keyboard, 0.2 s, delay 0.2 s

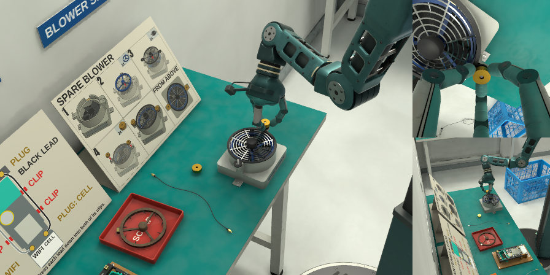R 93 986 1045, 0 100 0, 49 0 87, 21, tips 0 -19 152, 17 10 152, -16 9 153. Camera 1076, -5 70 71, 100 7 0

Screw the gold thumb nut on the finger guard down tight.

> e5 x16 thumb 0 -1 0 index 1 1 1 middle -1 1 1
